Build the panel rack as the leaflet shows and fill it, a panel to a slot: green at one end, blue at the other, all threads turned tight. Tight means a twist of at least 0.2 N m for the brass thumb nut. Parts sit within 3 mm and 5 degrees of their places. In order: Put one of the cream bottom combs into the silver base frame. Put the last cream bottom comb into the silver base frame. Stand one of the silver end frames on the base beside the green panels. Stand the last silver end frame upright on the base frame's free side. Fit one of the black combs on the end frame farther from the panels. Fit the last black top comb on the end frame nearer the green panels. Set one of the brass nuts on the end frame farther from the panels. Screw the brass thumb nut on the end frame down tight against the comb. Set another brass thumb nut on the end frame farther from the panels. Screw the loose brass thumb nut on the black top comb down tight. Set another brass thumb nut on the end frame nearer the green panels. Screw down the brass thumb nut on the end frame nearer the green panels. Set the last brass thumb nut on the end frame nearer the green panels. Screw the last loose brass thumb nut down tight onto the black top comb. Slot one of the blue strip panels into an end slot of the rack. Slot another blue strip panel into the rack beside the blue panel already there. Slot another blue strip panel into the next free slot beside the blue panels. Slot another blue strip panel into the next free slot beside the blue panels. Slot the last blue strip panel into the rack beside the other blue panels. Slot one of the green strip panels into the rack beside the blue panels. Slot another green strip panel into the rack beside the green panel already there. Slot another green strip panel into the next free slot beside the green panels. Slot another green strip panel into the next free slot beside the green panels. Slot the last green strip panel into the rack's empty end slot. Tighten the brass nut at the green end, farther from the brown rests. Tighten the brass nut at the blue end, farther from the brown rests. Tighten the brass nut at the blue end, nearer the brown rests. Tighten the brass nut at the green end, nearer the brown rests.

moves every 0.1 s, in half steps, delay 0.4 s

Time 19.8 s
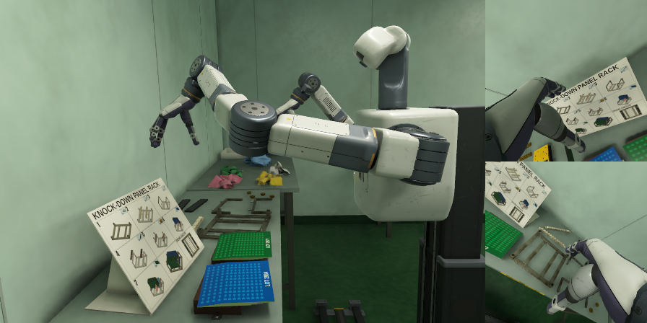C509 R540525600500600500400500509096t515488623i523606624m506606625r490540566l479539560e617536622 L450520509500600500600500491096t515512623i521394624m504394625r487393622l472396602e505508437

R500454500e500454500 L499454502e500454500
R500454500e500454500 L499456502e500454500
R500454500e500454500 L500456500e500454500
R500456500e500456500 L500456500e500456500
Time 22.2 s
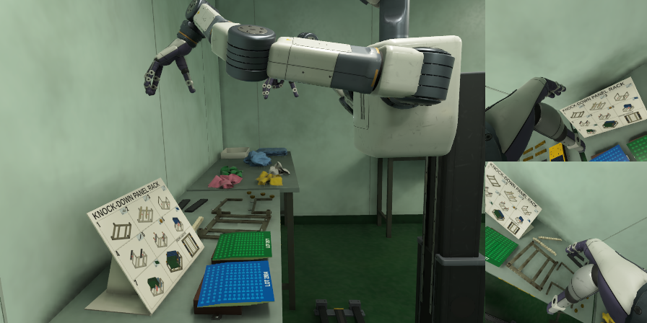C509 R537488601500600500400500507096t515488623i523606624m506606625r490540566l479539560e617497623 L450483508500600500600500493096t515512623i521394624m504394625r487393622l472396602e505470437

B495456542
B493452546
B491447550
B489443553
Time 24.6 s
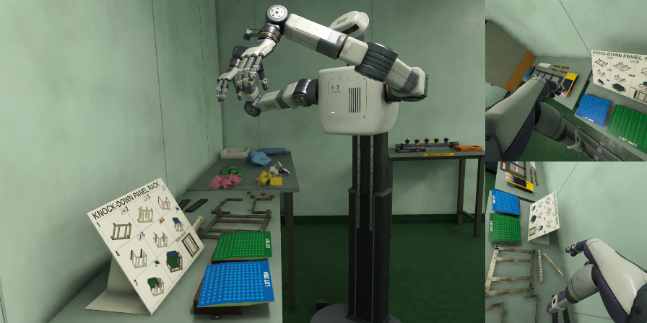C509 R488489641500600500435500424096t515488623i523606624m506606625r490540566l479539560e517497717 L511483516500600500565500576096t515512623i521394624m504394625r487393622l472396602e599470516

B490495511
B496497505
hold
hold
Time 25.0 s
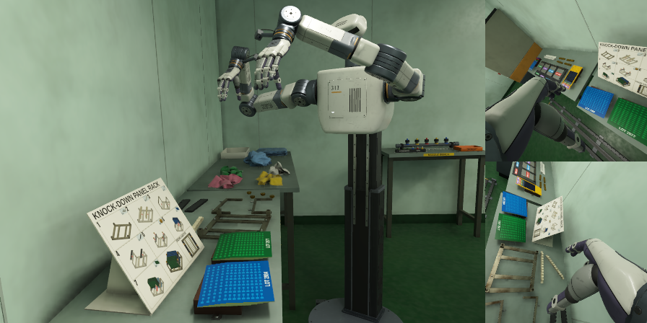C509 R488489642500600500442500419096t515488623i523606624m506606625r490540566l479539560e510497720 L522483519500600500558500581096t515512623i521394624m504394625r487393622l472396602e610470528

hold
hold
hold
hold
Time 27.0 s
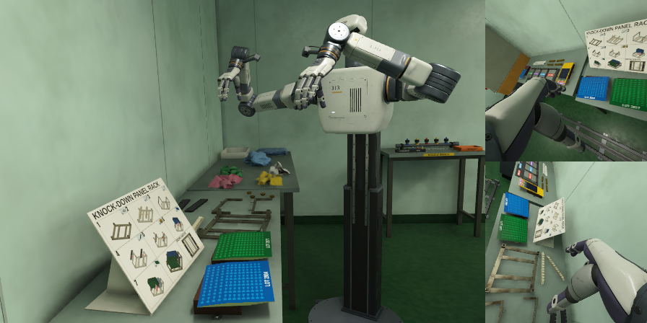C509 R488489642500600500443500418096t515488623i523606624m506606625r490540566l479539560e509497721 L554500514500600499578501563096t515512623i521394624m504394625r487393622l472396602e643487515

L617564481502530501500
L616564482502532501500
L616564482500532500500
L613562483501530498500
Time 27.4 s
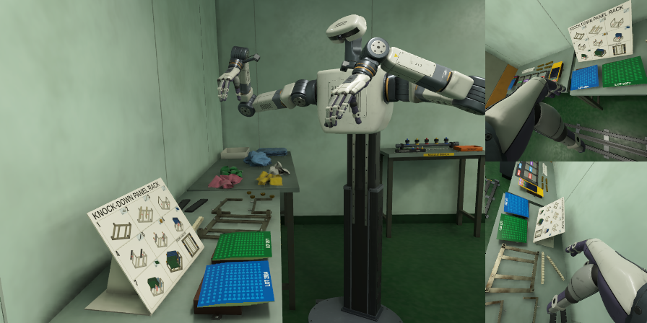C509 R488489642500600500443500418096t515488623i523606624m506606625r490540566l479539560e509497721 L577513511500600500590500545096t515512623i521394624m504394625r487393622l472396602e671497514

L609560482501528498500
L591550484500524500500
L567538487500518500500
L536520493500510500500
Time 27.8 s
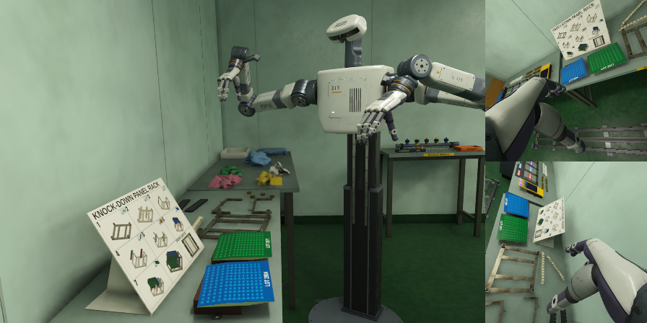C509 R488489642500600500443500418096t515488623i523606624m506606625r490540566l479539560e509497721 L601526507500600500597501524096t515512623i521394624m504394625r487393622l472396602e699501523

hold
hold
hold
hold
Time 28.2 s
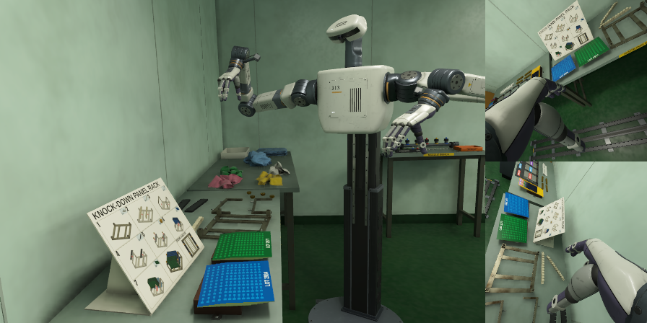C509 R489488642500600500443500418096t515488623i523606624m506606625r490540566l479539560e509497721 L618535505500600500600500509096t515512623i521394624m504394625r487393622l472396602e717498533

hold
R497502501500502500500
R490506500499506497500
R483510500498510496500
R476516500496514495500e501514498
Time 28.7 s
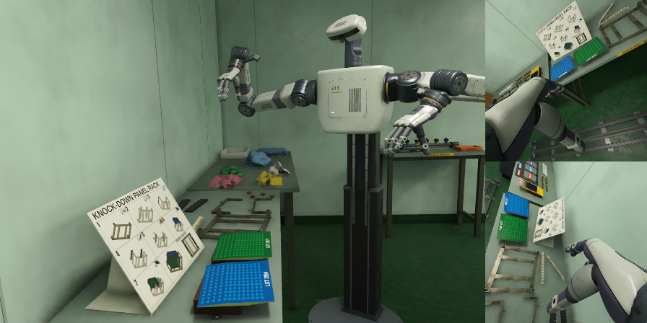C509 R488489642500600500443500418096t515488623i523606624m506606625r490540566l479539560e509497721 L618536505500600500600500508096t515512623i521394624m504394625r487393622l472396602e718497534

R470520501496518492500e499518494
R464526500496520492500e501520496
R458532501497524491500e501520496
R454540500495528489500e502524494 L500502500
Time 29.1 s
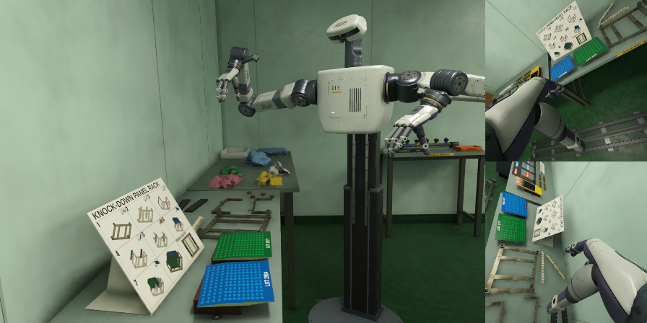C509 R487490642501600499440500420096t515488623i523606624m506606625r490540566l479539560e509497721 L618536505500600500600500508096t515512623i521394624m504394625r487393622l472396602e718497534

R450546499495530489500e502528494
R446554497496532488500e500530490
R445562496496534488500e499532487
R444568493496534488500e499534484
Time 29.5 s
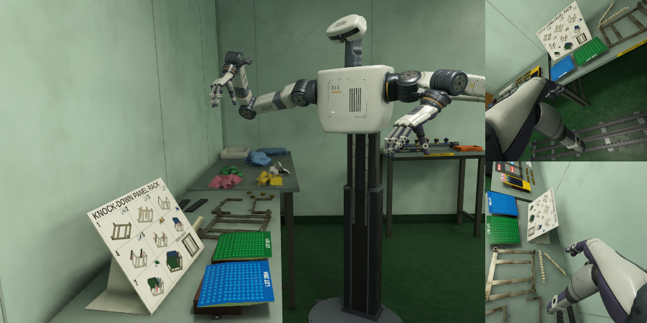C509 R480495642507600496429502429096t515488623i523606624m506606625r490540566l479539560e509501720 L618536505500600500600500508096t515512623i521394624m504394625r487393622l472396602e718497534

R445576492499534487500e499538484
R446582490501534488500e496538478
R451586486502534489500e495538475
R455592481503534492500e495538472
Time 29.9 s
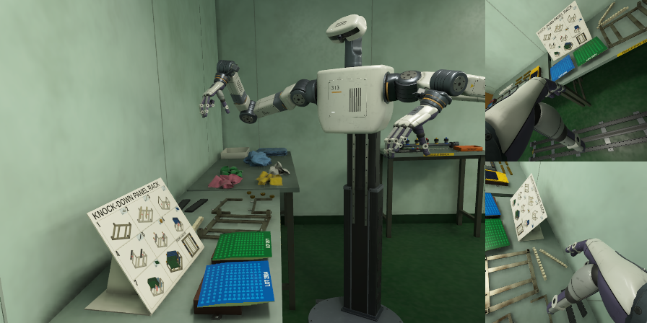C509 R470505641514599491416507446096t515488623i523606624m506606625r490540566l479539560e509507718 L618536505500600500600500508096t515512623i521394624m504394625r487393622l472396602e718497534

R461594476505532493500e494538469
R464594471506530495500e492538466
R469592467507526497500e492536463
R474590463507524500500e492532463
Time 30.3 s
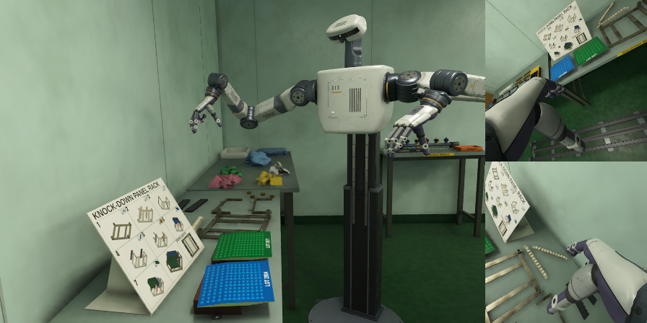C509 R459521639520597487407515467096t515488623i523606624m506606625r490540566l479539560e508514714 L618536505500600500600500508096t515512623i521394624m504394625r487393622l472396602e718497534

R478586461511520502500e491530460
R482580459511518505500e489526456
R486572457510516507500
R492564456509512508500
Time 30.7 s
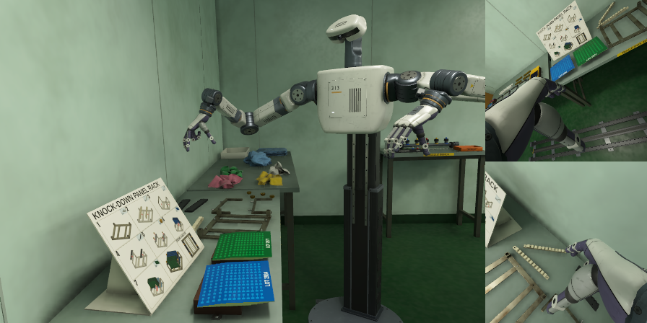C509 R452540633522597486403520488096t515488623i523606624m506606625r490540566l479539560e507522707 L618536505500600500600500508096t515512623i521394624m504394625r487393622l472396602e718497534

R493558457509510508500e490516462
R493550457509508511500e489512463
R493542461508506513500e490510464
R494536462507504512500e491508467
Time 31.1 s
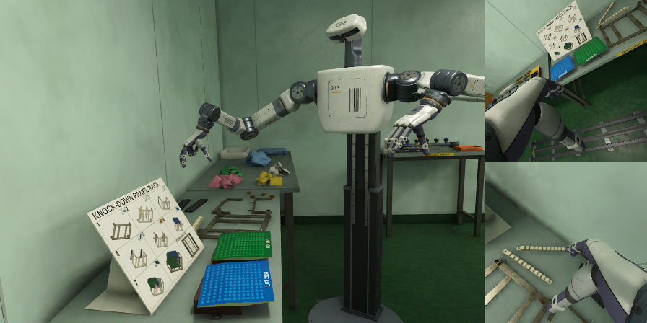C509 R448556625518598490402518503096t515488623i523606624m506606625r490540566l479539560e505527699 L618536505500600500600500508096t515512623i521394624m504394625r487393622l472396602e718497534

R496528466505504511500e493506471
R498522472505502511500e492504476
R498516474503500509500e495502479
R499514480504500508500e495502482
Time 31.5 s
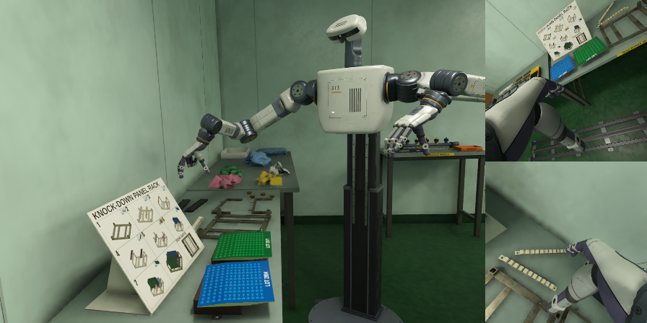C509 R446567617510599496401510509096t515488623i523606624m506606625r490540566l479539560e503530691 L618536505500600500600500508096t515512623i521394624m504394625r487393622l472396602e718497534

R499510484503500507500e496502488
hold
hold
R500500500
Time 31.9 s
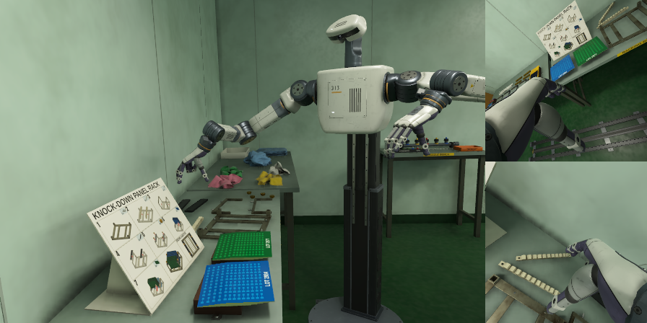C509 R445572611503600499401503511096t515488623i523606624m506606625r490540566l479539560e501531685 L618536505500600500600500508096t515512623i521394624m504394625r487393622l472396602e718497534

R500500500
hold
hold
R500530500t500509501i500488501m500491500
R500564500t500512501i500485501m500488500
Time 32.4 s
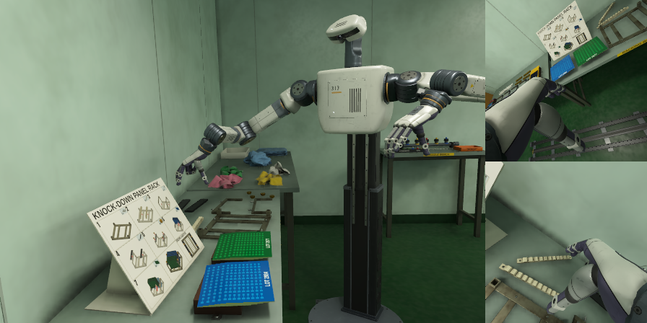C509 R445573609500600500401500511096t515488623i523606624m506606625r490540566l479539560e501531684 L618536505500600500600500508096t515512623i521394624m504394625r487393622l472396602e718497534

R500600500t500514501i500487500m500488500
R500614500500502500500t500512500i501489500m500488500
R500618500t500512500i501488500m500488500 L500500500
R500610500t500512500i500488500m500488500e522532481
R500592500t500511500i500489500m500488500
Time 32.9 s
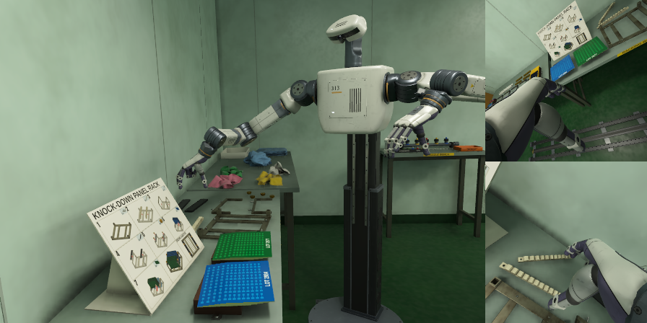C509 R445579609500600500401500511085t515496624i523594626m506598625r490540566l479539560e502533683 L618536505500600500600500508096t515512623i521394624m504394625r487393622l472396602e718497534

R503570499t500510500i500495500m500489500
R502538501t500502500i500496500m500495500
R500514500t500502500m500497500
Rt500503499i500497499m500498499
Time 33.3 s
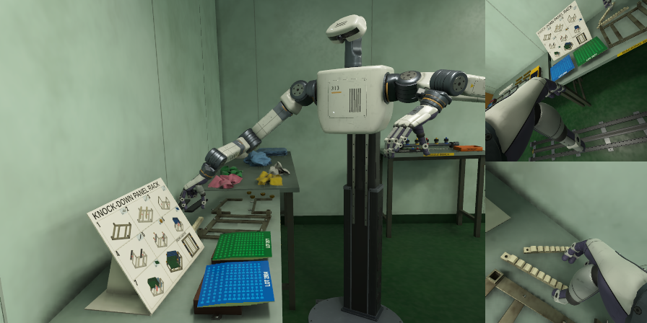C509 R444602609501600500401500512055t515511624i524579625m506583625r490540566l479539560e507541680 L618536505500600500600500508096t515512623i521394624m504394625r487393622l472396602e718497534

Rt501517496i499491498m500491497r500501498l500500498
Rt500506499i500497499m500497499r500500499l500500499
R500510500t500497501i500502501m500502501r500500501
R497528501i500506501r500500501l500500501
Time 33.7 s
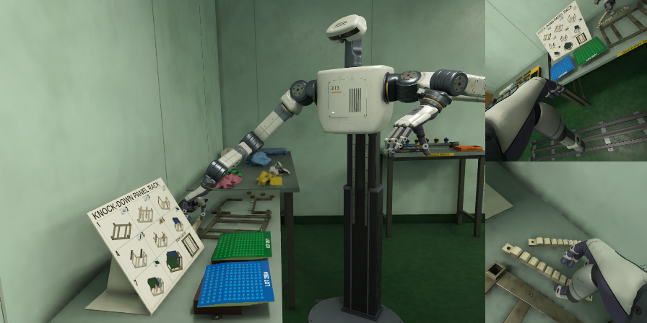C509 R445611609500600500401500512040t515518625i524573625m506574625r490540566l479539560e509544677 L618536505500600500600500508096t515512623i521394624m504394625r487393622l472396602e718497534

R497542501
R498542499
R500532500
hold
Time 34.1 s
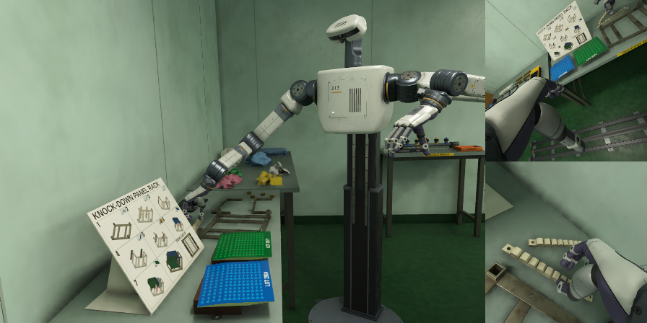C509 R445611609500600500401500512028t515526623i524569624m506570624r490540565l478539559e509544677 L618536505500600500600500508096t515512623i521394624m504394625r487393622l472396602e718497534

hold
hold
R500502500
R499504502
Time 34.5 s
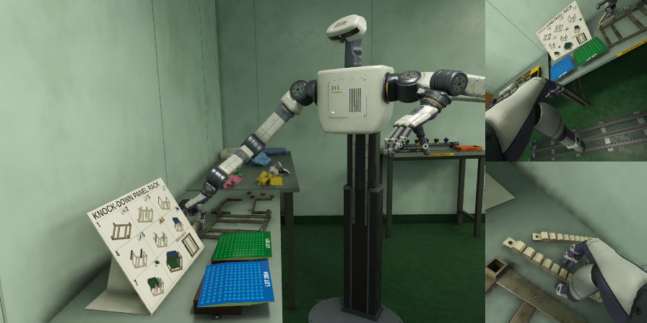C509 R444619609500600500401500512036t515521624i523573625m506572625r490540566l478539560e511547674 L618536505500600500600500508096t515512623i521394624m504394625r487393622l472396602e718497534

hold
hold
hold
Rt500506500i500496500m500495500
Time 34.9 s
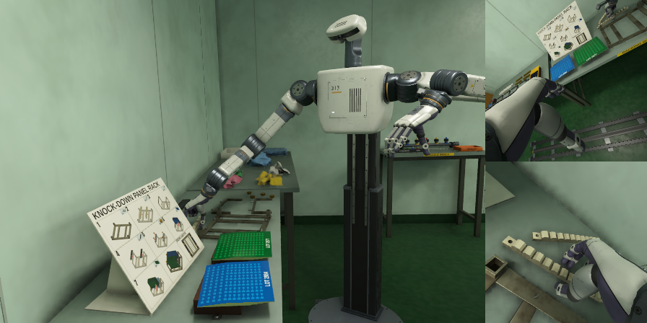C509 R444620609500600500401500512036t515521624i523573625m506572625r490540566l478539560e511547674 L618536505500600500600500508096t515512623i521394624m504394625r487393622l472396602e718497534

hold
Rm500495500
Rt500504500i500496500m500495500
Rt500504500m500495500
Rt500504500i500496500m500495500
Rt500504500i500496500m500495500
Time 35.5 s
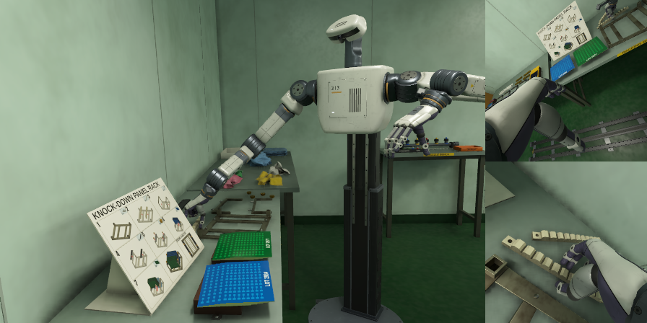C509 R444620609500600500401500512029t515525624i523570625m506568625r490540566l478539560e511547674 L618536505500600500600500508096t515512623i521394624m504394625r487393622l472396602e718497534

Rt500504500m500495500
Rt500504500i500496500m500495500
Rt500499500i500496501m500501500
Ri500496500m500501499
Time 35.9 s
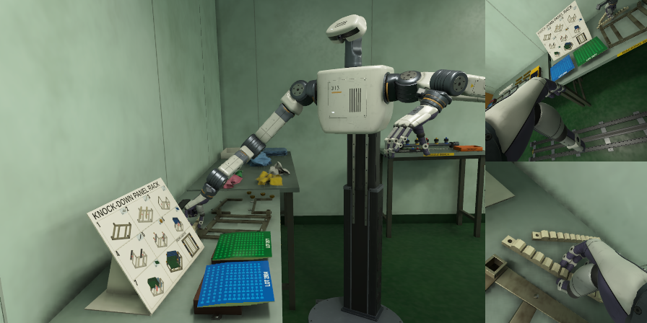C509 R444620609500600500401500512019t515530624i523566625m506563625r490540566l478539560e511547674 L618536505500600500600500508096t515512623i521394624m504394625r487393622l472396602e718497534

Ri500495500
Rt500505499i500498499m500498499
Rt501512497i500496499m500495499r500500498l501500499
Rt501518494i499494497m500492497r500500497l501500497
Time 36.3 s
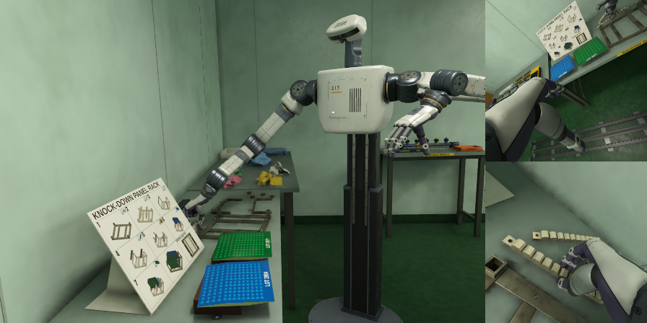C509 R444620609500600500401500512014t515531625i523561625m506560626r490540566l478539560e511547674 L618536505500600500600500508096t515512623i521394624m504394625r487393622l472396602e718497534

Rt501518494i498491497m500492497r500500497
R500496500r500500497l501500497
R500472500m499491496r500500497
R501444498500498500500r500500497l501501498
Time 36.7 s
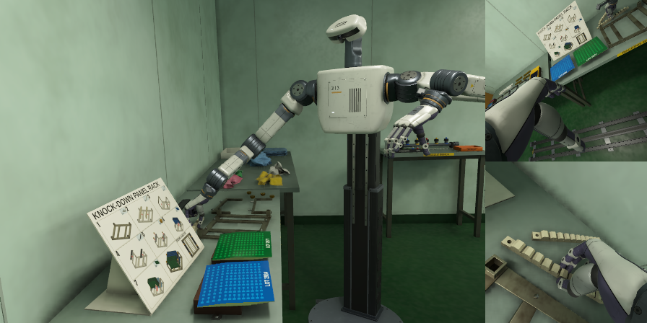C509 R444620609500600500401500512012t515532624i524559626m506560625r490540566l478539559e511547674 L618536505500600500600500508096t515512623i521394624m504394625r487393622l472396602e718497534

R508422496500492500500r500500497l500500498
R519416494500480500500e480464544
R542434485500458500500r500501497l500500498e481458557
R565460476500436500500e486456563
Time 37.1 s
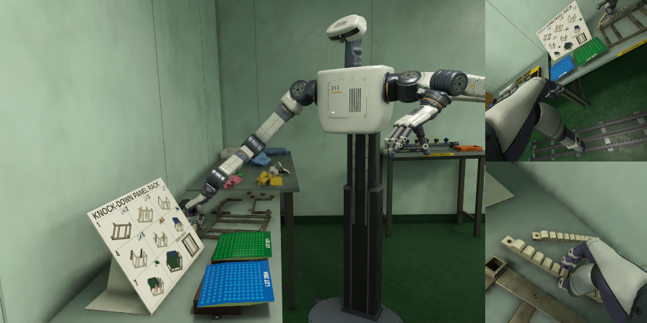C509 R444618609500600500401500512011t515533624i523559626m507559625r490540562l479539556e511546675 L618536505500600500600500508096t515512623i521394624m504394625r487393622l472396602e718497534

R578482471498422499500e489458558
R580488468498416499500t502517495r499501499l500501499e488454550
R583492467500414500500e484454538
R583494467500414500500
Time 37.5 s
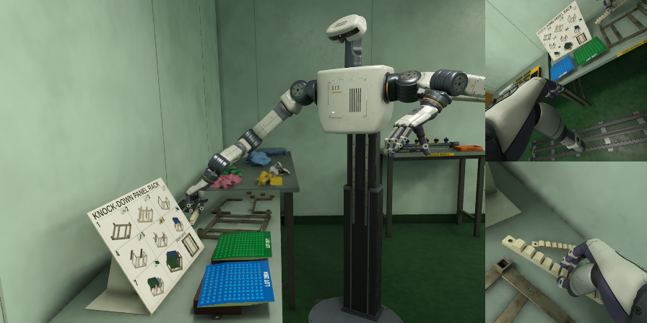C509 R448603607500600500400500497011t515533624i523559626m506559625r491540559l479539553e507540683 L618536505500600500600500508096t515512623i521394624m504394625r487393622l472396602e718497534

R583498467499414497500r500501499l500501499
R580502468499416497500
R571518471498424499500
R560540476498434499500
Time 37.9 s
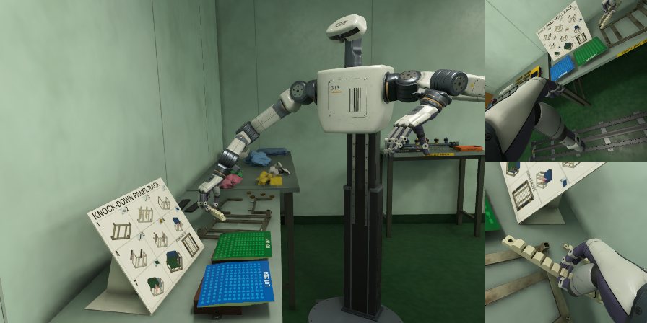C509 R464600601499600500417500444011t515533624i523559626m506559625r490541557l479540552e505531693 L618536505500600500600500508096t515512623i521394624m504394625r487393622l472396602e718497534

R537554484498458499500
R516556491
R504538498498496499500
R500516500
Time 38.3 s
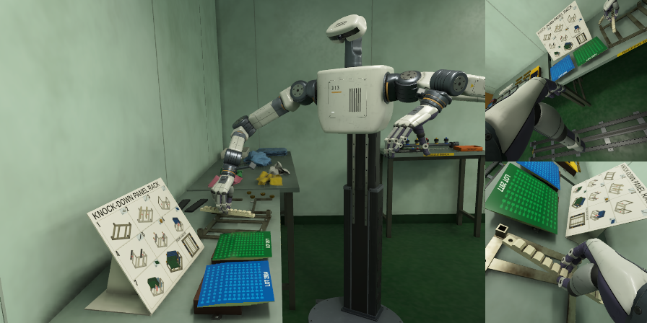C509 R481601595500600501461501408011t515533624i523559626m506559625r490542556l478541551e501525694 L618536505500600500600500508096t515512623i521394624m504394625r487393622l472396602e718497534

hold
hold
hold
R499510497499498502500
